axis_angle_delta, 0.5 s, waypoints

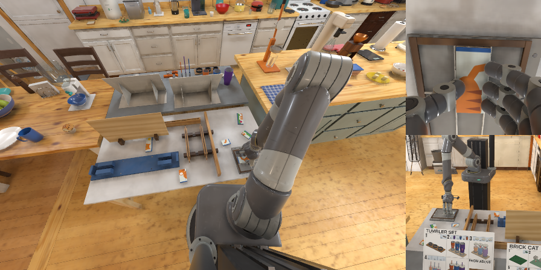R 414 -125 48, 8 -1 -100, 98 18 8, 24, tips 0 -24 175, 30 23 178, 0 23 178, -30 23 178. Base. Camera 11 159 900, 56 2 -83, 3 -100 0

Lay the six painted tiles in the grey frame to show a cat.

position: 0.1 0.0 -0.5; rotation: 0.19 0.98 0.02 4.5; gripper: 0.9; thumb: 0.0 1.0 -0.3; index: 0.0 -0.5 -0.1; middle: 0.0 -0.5 -0.1; ring: 0.0 -0.5 -0.1
base: 0.0 0.0 0.0
